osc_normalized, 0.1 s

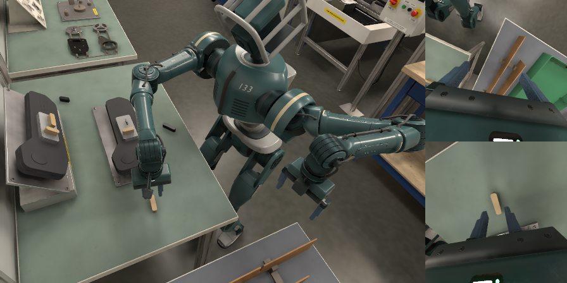R 501 88 71, 0 1 -100, 92 -40 0, 36. L 238 415 222, 0 0 -100, 0 100 0, 110. Base. Camera 738 535 881, -49 -47 -73, -76 63 11

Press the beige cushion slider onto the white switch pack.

[0.003, 0.003, -0.022, 0.000, 0.000, 0.000, 0.35, 0.000, 0.000, 0.000, 0.000, 0.000, 0.000, -1.00, 0.000, 0.000, 0.000]
